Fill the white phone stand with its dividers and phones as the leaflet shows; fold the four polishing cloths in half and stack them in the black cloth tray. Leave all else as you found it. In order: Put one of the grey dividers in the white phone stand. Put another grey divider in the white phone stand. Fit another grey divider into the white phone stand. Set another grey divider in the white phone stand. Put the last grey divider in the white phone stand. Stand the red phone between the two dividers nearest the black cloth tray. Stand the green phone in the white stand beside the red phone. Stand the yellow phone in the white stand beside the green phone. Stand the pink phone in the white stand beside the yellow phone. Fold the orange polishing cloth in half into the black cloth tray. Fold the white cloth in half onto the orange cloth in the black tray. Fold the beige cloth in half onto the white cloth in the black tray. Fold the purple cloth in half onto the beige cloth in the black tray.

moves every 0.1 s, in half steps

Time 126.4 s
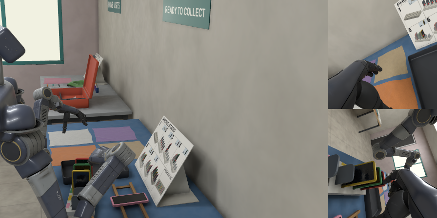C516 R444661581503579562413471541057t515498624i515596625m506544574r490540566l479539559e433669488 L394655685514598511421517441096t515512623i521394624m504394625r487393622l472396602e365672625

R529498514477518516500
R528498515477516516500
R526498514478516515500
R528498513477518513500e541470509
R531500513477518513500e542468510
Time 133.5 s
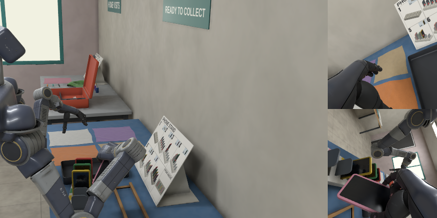C516 R451655578503574567410473534045t515507624i516588625m506545563r490542556l478542551e440665488 L394655685514598511421517441096t515512623i521394624m504394625r487393622l472396602e365672625

R476492476520482487500t504538493r500501499
R476492476520484487500
R474492478520484487500
R474490478520484487500
R475492479522484485500
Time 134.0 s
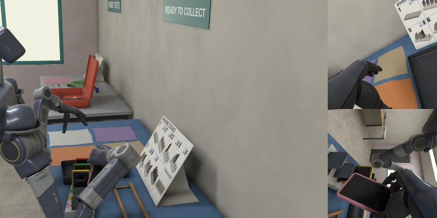C516 R445652573501560580403480516045t516506625i516588625m506545563r490543556l478542550e432670486 L394655685514598511421517441096t515512623i521394624m504394625r487393622l472396602e365672625

R475492479522482485500
R474492478520482487500
R473494479520484487500
R471494480520484487500
R470496484519486488500e473510497
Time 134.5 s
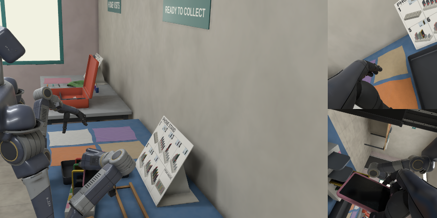C516 R438650568494541591400493496045t516506625i516588625m506545563r490543556l478542550e424673487 L394655685514598511421517441096t515512623i521394624m504394625r487393622l472396602e365672625

R465498488517486489500
R459502497513490491500
R456508502507492493500
R460510507
R467508508t501538493
